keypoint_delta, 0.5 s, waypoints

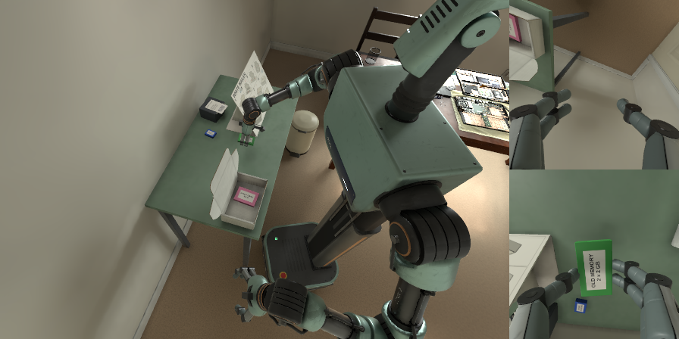R 2 983 815, -9 99 11, -22 9 -97, 43, tips 0 -28 145, 12 31 146, -12 32 146. L -6 774 76, -44 89 16, -1 17 -99, 66, tips 0 42 146, 12 -41 147, -12 -41 146. Base. Camera 1906, 4 84 53, 100 -5 0

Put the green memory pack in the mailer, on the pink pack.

R510500508494502485500499513t500510497i500490498m500491498 L511494510498500495499499504t500500500i500499500m500500500 B521515521
